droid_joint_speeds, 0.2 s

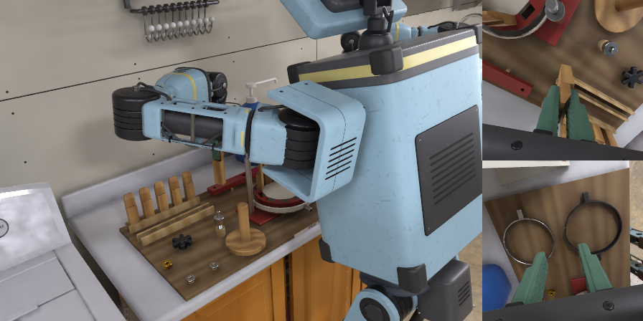R joints 131 72 -112 113 -80 91 -52, 398 -386 260, -1 1 -100, -100 -2 0, 38. L joints 113 41 -98 110 -84 86 -94, 431 172 221, 1 0 -100, -30 95 0, 10. Torso joints 497. Base. Camera -462 747 679, 73 -54 -42, -62 -78 -8

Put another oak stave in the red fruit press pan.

[0.00, 0.00, 0.00, 0.00, 0.00, 0.00, 0.00, 0.65, -0.07, -0.56, 0.12, 0.13, -0.04, 0.00, -0.55, 1.00, -0.001, 0.000, 0.000, 0.00]
